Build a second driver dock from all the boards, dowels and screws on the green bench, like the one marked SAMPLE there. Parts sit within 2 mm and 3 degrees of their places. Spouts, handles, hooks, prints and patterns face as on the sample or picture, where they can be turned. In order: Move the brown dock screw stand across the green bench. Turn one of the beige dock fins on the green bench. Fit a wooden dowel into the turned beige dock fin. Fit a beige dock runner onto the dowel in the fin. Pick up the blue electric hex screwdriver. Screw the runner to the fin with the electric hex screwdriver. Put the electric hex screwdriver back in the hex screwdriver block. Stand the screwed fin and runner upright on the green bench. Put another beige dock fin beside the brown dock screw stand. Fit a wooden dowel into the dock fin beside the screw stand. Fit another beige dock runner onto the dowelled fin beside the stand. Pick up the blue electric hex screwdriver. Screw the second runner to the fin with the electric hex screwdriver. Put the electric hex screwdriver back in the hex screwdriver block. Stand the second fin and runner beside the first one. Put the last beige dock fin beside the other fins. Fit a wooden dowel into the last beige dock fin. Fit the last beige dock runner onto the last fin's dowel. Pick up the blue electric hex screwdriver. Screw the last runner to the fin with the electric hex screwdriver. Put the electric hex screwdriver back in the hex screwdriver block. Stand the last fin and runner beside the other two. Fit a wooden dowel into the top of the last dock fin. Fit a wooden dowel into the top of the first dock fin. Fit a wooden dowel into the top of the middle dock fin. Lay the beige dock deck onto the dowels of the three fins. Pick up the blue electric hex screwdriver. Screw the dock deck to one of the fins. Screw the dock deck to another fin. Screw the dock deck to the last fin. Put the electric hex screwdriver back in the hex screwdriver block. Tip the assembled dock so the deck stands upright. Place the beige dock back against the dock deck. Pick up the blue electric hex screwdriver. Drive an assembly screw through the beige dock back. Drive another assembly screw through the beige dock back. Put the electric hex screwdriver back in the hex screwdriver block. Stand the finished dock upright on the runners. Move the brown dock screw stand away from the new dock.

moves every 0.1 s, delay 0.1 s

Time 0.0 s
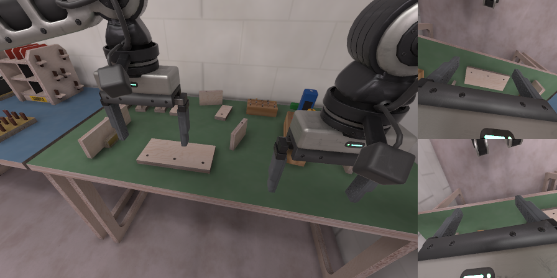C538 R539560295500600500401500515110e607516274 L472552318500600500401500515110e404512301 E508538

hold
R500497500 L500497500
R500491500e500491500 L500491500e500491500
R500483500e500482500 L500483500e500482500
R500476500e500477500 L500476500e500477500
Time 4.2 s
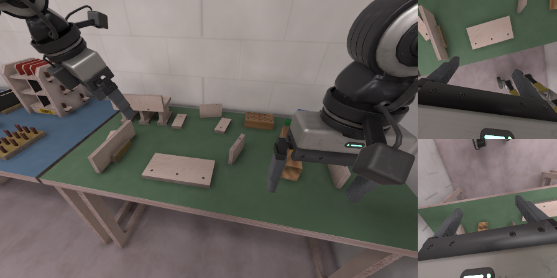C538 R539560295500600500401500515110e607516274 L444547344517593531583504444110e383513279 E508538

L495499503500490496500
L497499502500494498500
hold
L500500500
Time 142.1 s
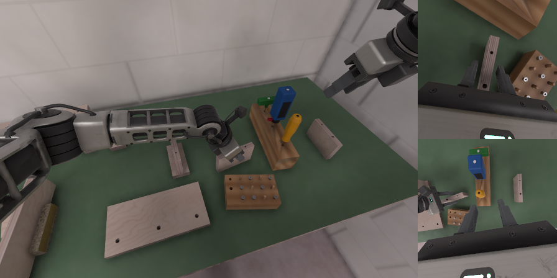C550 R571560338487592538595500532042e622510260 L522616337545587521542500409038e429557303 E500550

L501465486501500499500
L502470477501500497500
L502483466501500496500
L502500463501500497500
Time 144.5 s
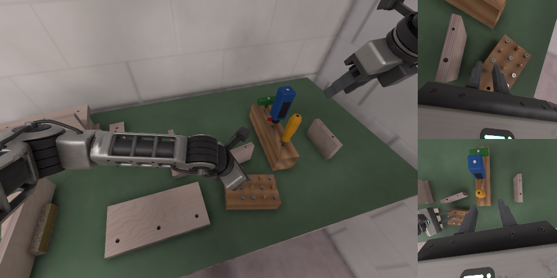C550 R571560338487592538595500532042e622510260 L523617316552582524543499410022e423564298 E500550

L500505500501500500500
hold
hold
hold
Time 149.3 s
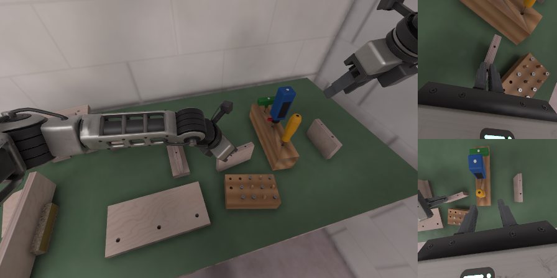C550 R571560338487592538595500532042e622510260 L516610335549581533556500417006e419558300 E500550

L500506500
L500504500
L500503500
hold
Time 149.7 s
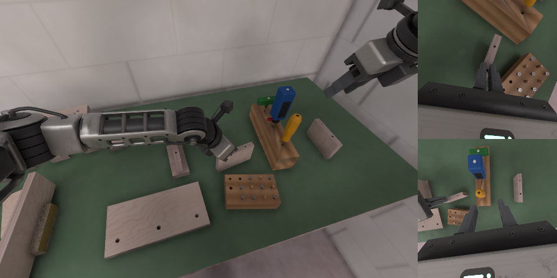C550 R571560338487592538595500532042e622510260 L516610335548582532556500417006e419558300 E500550

hold
L500500500500500500500
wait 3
L500500500500500500516
hold
hold
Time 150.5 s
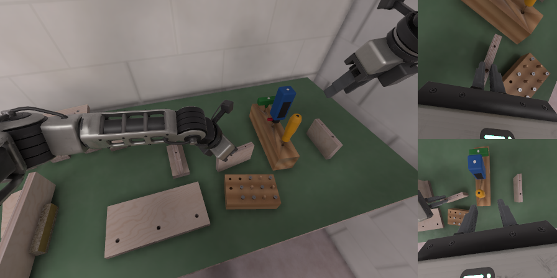C550 R571560338487592538595500532042e622510260 L516610335548582532556500417022e419558300 E500550

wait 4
L500498500
L500494499499500502500
L499490500497500504500
L500489500496500506500
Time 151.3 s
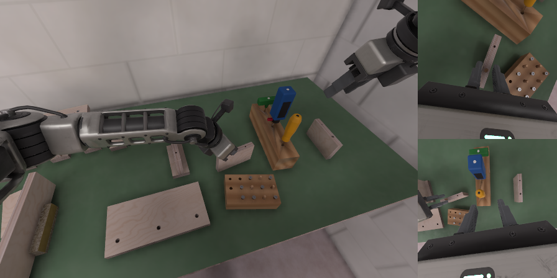C550 R571560338487592538595500532042e622510260 L515608334547583531556500417022e420556301 E500550

L500492500494500509500
L500496499491500513500
L499500499490500515500
L498502499489500516500
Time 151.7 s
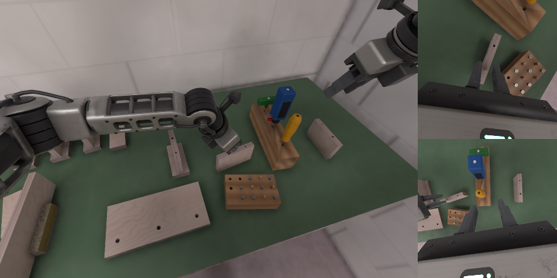C550 R571560338487592538595500532042e622510260 L515606334533592522556500417022e428550306 E500550

L498502499489500517500
L498501499489500516500
L499501499490500514500
L499501499492500512500
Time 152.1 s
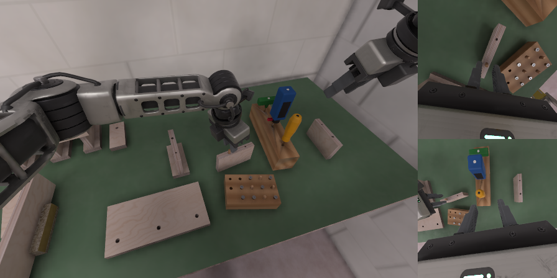C550 R571560338487592538595500532042e622510260 L514606334511599507556500417022e441546308 E500550

L499500499495500508500
L499500500498500505500
L499500500499500502500
hold
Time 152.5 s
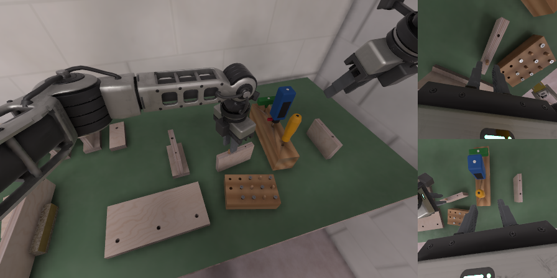C550 R571560338487592538595500532042e622510260 L514606333500600500556500417022e447545308 E500550

hold
L500500500500500500478
hold
hold
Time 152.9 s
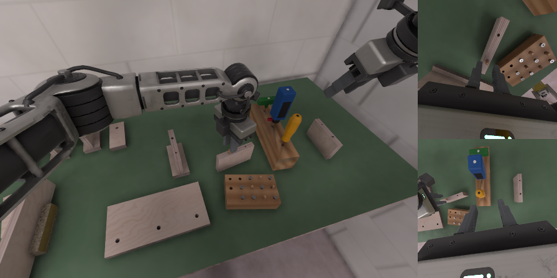C550 R571560338487592538595500532042e622510260 L514606333500600500556500417004e447545308 E500550

hold
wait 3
L500503500
L500507501
L500509500
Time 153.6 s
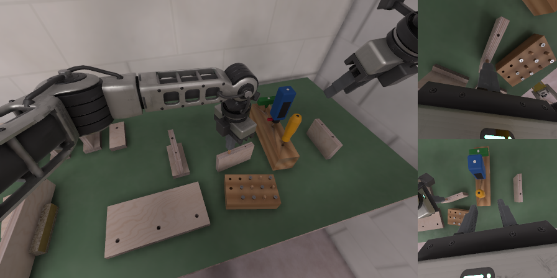C550 R571560338487592538595500532042e622510260 L514607333500600500556500417000e447546308 E500550

L500509500
L500510500
L500510500
L500513500
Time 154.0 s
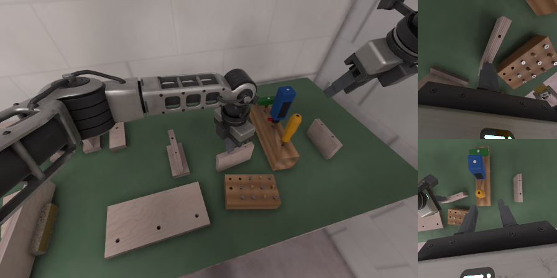C550 R571560338487592538595500532042e622510260 L514610334500600500556500417000e448547308 E500550

L500517500
L500521500
L500523500
L500523500
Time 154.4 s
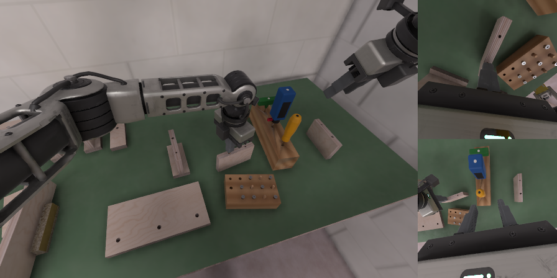C550 R571560338487592538595500532042e622511260 L514611334500600500556500417000e448547308 E500550

L500523500
L500523500
hold
hold
hold
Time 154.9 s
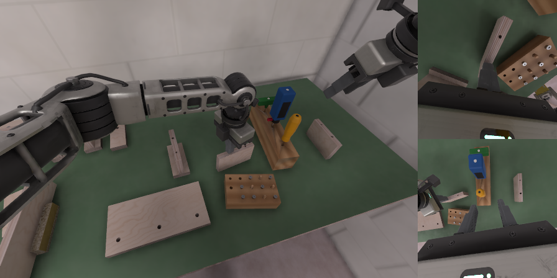C550 R571560338487592538595500532042e622511261 L514611335500600500556500417000e448548309 E500550

L500518500
L500514500
L500509500
L500504500
L500503500
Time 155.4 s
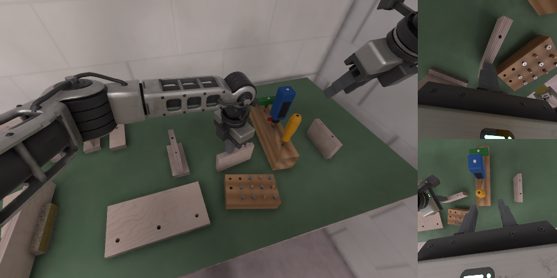C550 R571560338487592538595500532042e622510260 L514611334500600500556500417000e448547308 E500550

hold
hold
hold
L500500500
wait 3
L500501500500500500540
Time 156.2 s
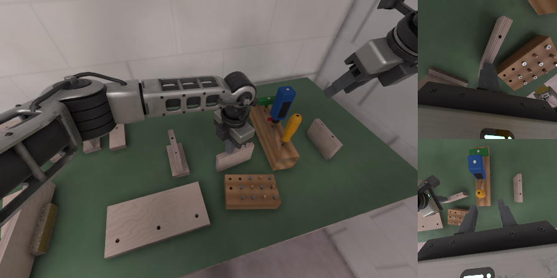C550 R571560338487592538595500532042e622510260 L514611334500600500556500417000e447547308 E500550

L500501500500500500540
L500500500500500500540
L500500500500500500540
L500500500500500500540
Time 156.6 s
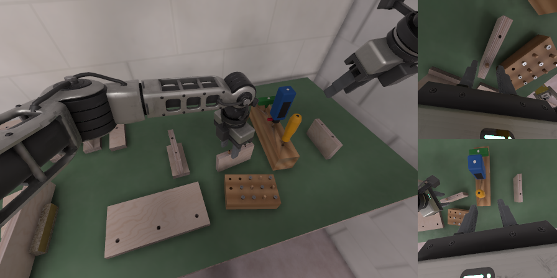C550 R571560338487592538595500532042e622510260 L514611334500600500556500417070e447547308 E500550

L500500501500500500512
hold
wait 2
L500499499
L500496499
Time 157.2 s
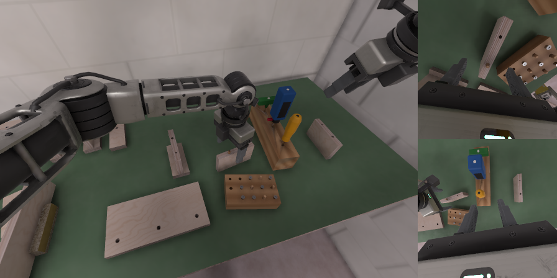C550 R571560338487592538595500532042e622510260 L514611334500600499556500417082e447547308 E500550

L495488501501498500500
L487479504502494500500
L474477508503490499500
L462479511505486498500
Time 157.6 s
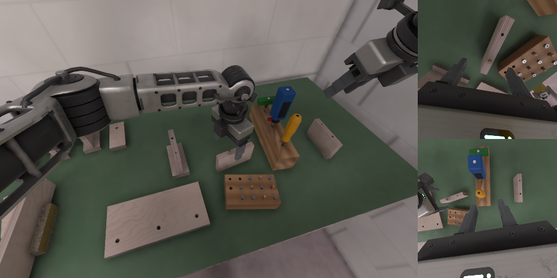C550 R571560338487592538595500532042e622510260 L510605335500600502560501420082e441543309 E500550

L452485514506483498500
L447490516506482498500
L445495516506482498500
L445498516506482498500
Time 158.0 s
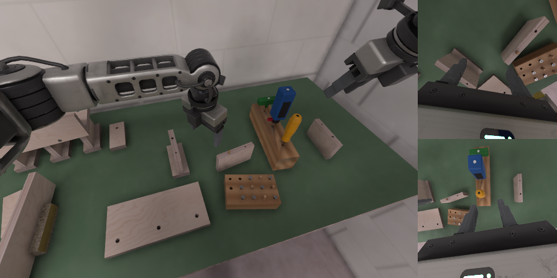C550 R571560338487592538595500532042e622510260 L490599341502599511578505438082e420541306 E500550

L445500516506482498500
L444502516506481498500
L444504516506481498500
L444506516506482498500
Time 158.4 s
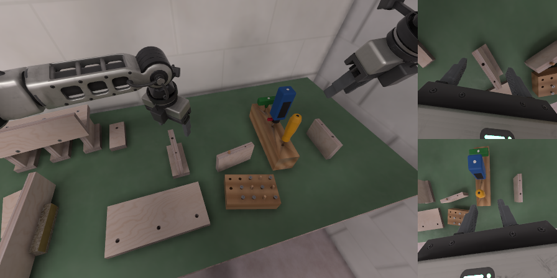C550 R571560338487592538595500532042e622510260 L466599348501598520592507462082e403541297 E500550

L445508516506482499500
L445510515506482499500
L445513515506481498500
L445516515506481498500
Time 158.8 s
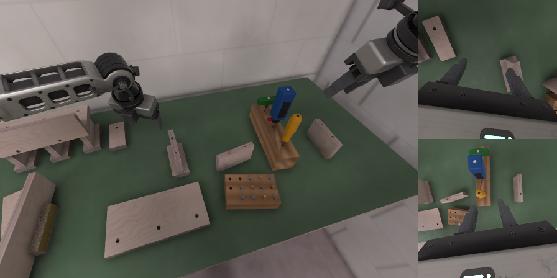C550 R571560338487592538595500532042e622510260 L443603354497596529599507488082e391542288 E500550

L448520515507482498500
L451525514507482498500
L458531512506482498500
L466536510506483499500e500511496
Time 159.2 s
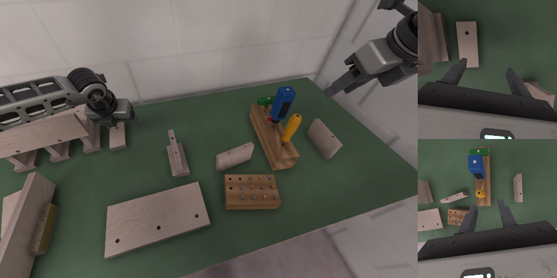C550 R571560338487592538595500532042e622510260 L421612360491593536599503516082e387546282 E500550

L476533506505487499500
L487523504503491499500
L495512502502495500500
L499505501
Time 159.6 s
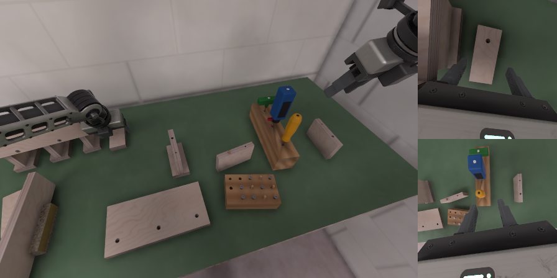C550 R571560338487592538595500532042e622510260 L412624363486591539594500533082e388550281 E500550

hold
hold
L500500500
L500504500
L500508499
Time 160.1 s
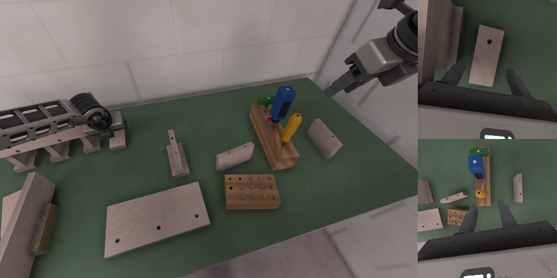C550 R571560338487592538595500532042e622510260 L412625363485591540594500534082e388550281 E500550

L501514499
L501516500
L501514500
L500507500
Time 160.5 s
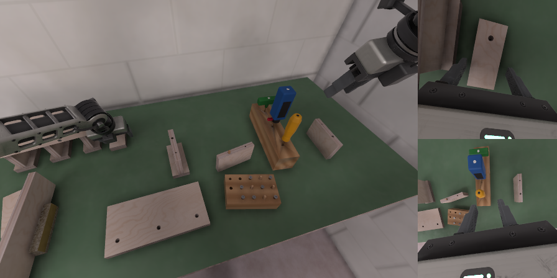C550 R571560338487592538595500532042e622510260 L412631363486591540594500534082e390553282 E500550

L499503500
hold
hold
hold
L500500499500500500460
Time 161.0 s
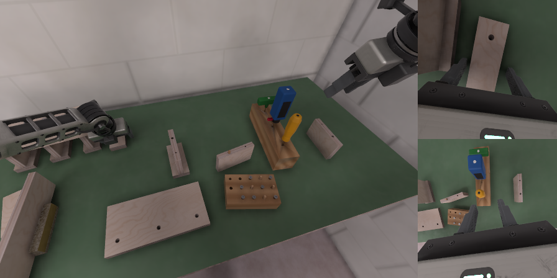C550 R571560338487592538595500532042e622510260 L412632363485591540594500534082e390553282 E500550

L500500499500500500460
L500500500500500500460
L500500500500500500490
L500500500500500500490
L500500500500500499490
hold
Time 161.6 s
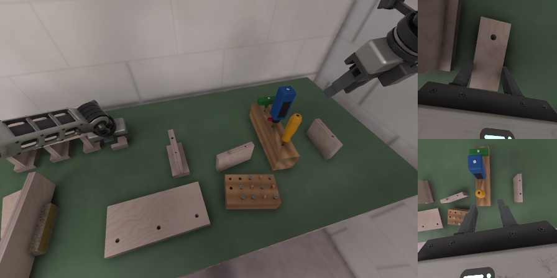C550 R571560338487592538595500532042e622510260 L412632363485591540594500534056e390553282 E500550

hold
L500498500
L500495500
L502486500500501500500
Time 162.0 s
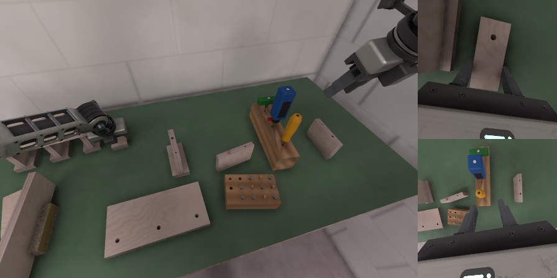C550 R571560338487592538595500532042e622510259 L412631362486591540594500534056e389553282 E500550

L504476499500503500500
L509466498500507500500
L516461495500511500500
L527460491500515500500
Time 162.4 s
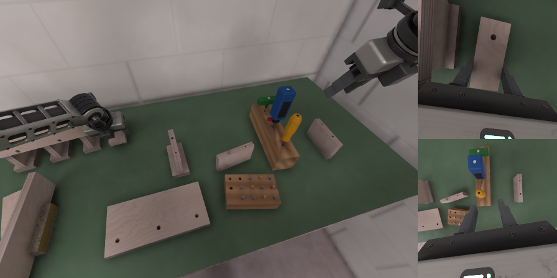C550 R571560338487592538595500532042e622510260 L415620362489591541596500527056e386547280 E500550

L537464486500518500500
L544469484500520500500e497486501
L549475482500520500500
L552481481500520500500
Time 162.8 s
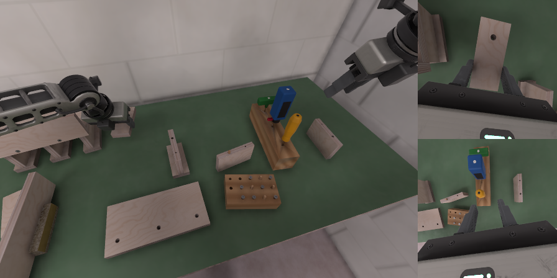C550 R571560338487592538595500532042e622510260 L431606356500591542600500501056e384542280 E500550

L554485480500520500500
L554488479500520500500
L554490479500520500500
L554492479500519500500
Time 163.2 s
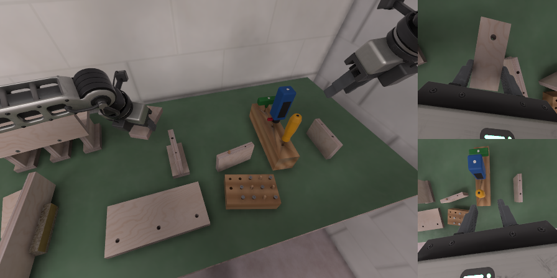C550 R571560338487592538595500532042e622510260 L453600347512591540596500471056e389543285 E500550

L555493479500519500500e520500520
L555495478500520500500e523500521
L555498478500520499500e526502521
L555500478500520499500
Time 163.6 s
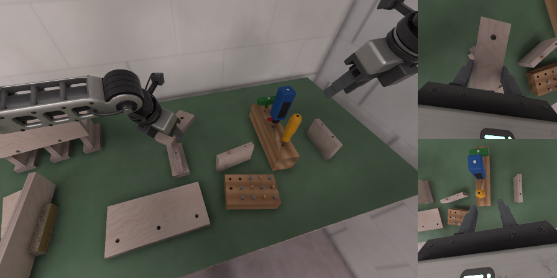C550 R571560338487592538595500532042e622510260 L477597338523591535584501445056e399543294 E500550

L555501478500520500500
L554503477500520500500
L553506477500520500500
L550510479500518499500
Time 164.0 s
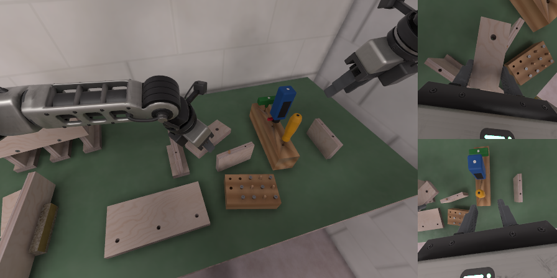C550 R571560338487592538595500532042e622510260 L500598328532591527564500423056e413546302 E500550

L544513482500517499500
L533513486500514500500
L521510491500509500500
L510506495500504499500e508500502
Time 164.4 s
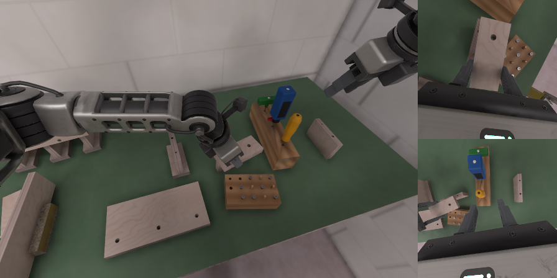C550 R571560338487592538595500532042e622510260 L517603321537591519545500411056e425549305 E500550

L504503498500502499500e502498501
hold
hold
hold
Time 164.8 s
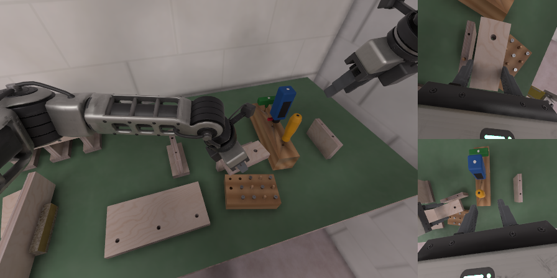C550 R571560338487592538595500532042e622510260 L519604321538591518542500409056e426549305 E500550

L498501506
L496502513
L494504522
L493505527
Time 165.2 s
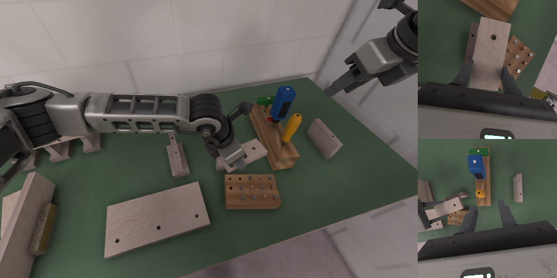C550 R571560338487592538595500532042e622510260 L517606327538591518542500409056e425549305 E500550

L493507525
L494508520
L497508511
L499508504
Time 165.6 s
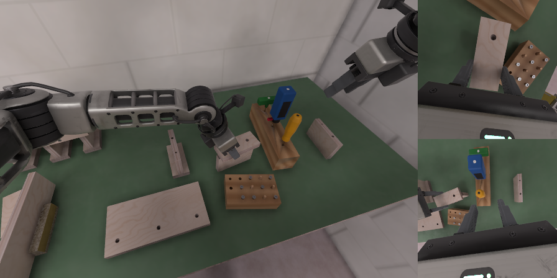C550 R571560338487592538595500532042e622510259 L515609334538591518542500409056e425550305 E500550

L500509500
L500509499
L500509500
L500510500
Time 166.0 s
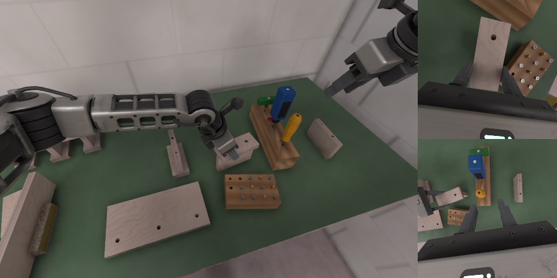C550 R571560338487592538595500532042e622510260 L515611334539590518542500409056e425551305 E500550

hold
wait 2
L499510500
L499512500
L499513500
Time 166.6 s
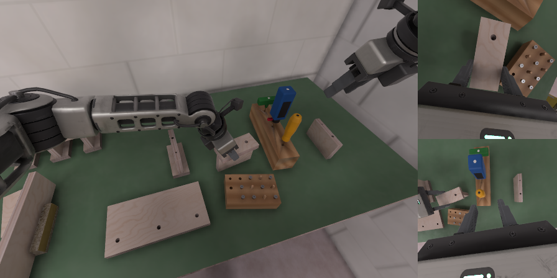C550 R571560338487592538595500532042e622510260 L515612335539590518542500409056e425552305 E500550

L499514500
L499514500
L499513500
L499509500
L499504500
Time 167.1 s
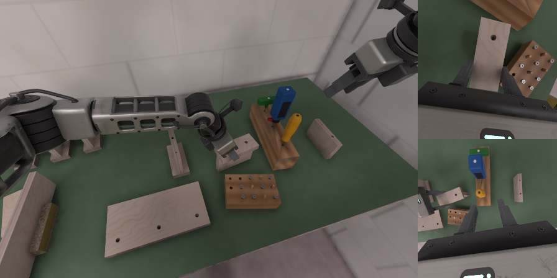C550 R571560338487592538595500532042e622510260 L515612335540590519542500409056e425552305 E500550

L499503500
hold
hold
L500500500500500500500
hold
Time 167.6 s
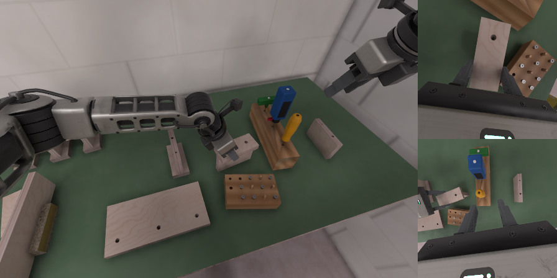C550 R571560338487592538595500532042e622510259 L515612334540590518542500409056e425552304 E500550

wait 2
R498503504498501500522 L500500500500500500520
R495506510496502499500
R490511520492503498500
R485515529488505497500
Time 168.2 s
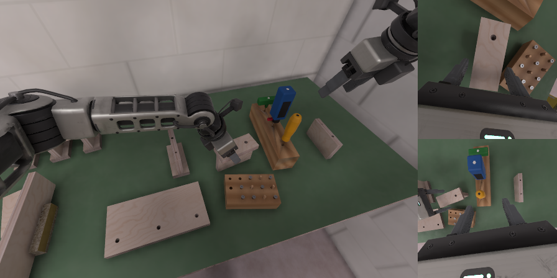C550 R569562340489593534595500530064e618507267 L515612334539590518542500409076e425552304 E500550

R481519536485507496500 L500497500500500501500
R479520539484507495500 L499493500
R479519537484506496500 L495488497500500498500
R482516532486506497500 L489486495502500495500
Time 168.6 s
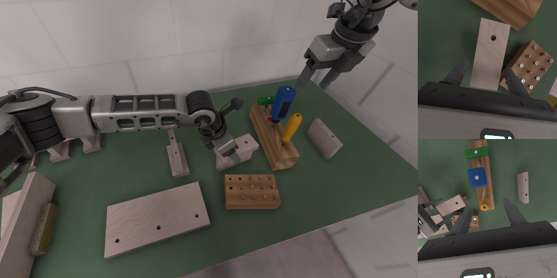C550 R561570355497599513598500521064e598505290 L515610334539590518542500409076e423551304 E500550

R487511523491505498500 L481494492505500490500
R492507515495503498500 L476505489506500486500
R497503507 L476516488507500485500
L481521491507500485500
